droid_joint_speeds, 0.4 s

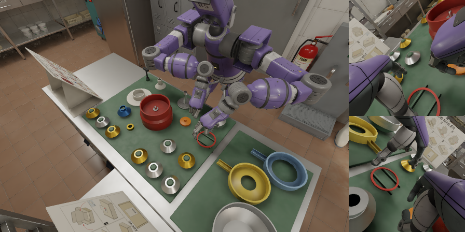R joints 115 3 -88 113 48 -94 90, 419 145 937, 1 1 -100, 96 28 2, 10, tips 18 29 106, 17 66 107, 6 43 74, -10 40 66. L joints 114 76 -80 123 75 -59 26, 485 238 958, 1 0 -100, -91 42 -1, 96, tips 15 12 123, 23 -106 124, 6 -106 125, -10 -40 66. Torso joints 377. Base. Camera 892 434 1585, -46 -44 -77, -66 75 -4

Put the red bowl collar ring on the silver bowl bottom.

[0.55, 0.19, -0.07, 0.59, 0.75, -0.50, 1.29, 0.89, 0.000, 0.000, 0.000, 0.000, 0.000, 0.000, 0.000, 0.000, 0.000, 0.000, 0.000, 0.000, -0.19, -0.01, -0.13, -0.01, -0.25, 0.23, 0.08, 0.00, 0.000, 0.000, 0.000, 0.000, 0.000, 0.000, 0.000, 0.000, 0.000, 0.000, 0.000, 0.000, 0.001, 0.000, 0.000, 0.000]
